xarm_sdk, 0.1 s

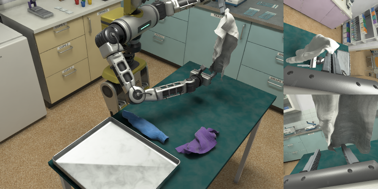R 434 173 149, 8 99 -8, 100 -8 0, 61. L 450 163 498, 53 -55 -65, -21 -82 53, 3. Base. Camera 881 -1111 1003, -45 64 -62, 81 58 1
right.set_servo_cartesian([433.8, 173.3, 149.3, 177.9, -85.2, 87.4])
right.set_gripper_position(472)
left.set_servo_cartesian([449.6, 163.0, 498.2, 140.6, -33.4, 9.8])
left.set_gripper_position(21)
base.move(0.0, 0.0, 0.0)

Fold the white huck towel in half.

right.set_servo_cartesian([434.6, 179.2, 149.0, 179.9, -85.0, 85.3])
left.set_servo_cartesian([449.5, 163.0, 498.1, 140.6, -33.5, 9.8])
left.set_gripper_position(26)
base.move(-0.2, 0.0, 0.0)
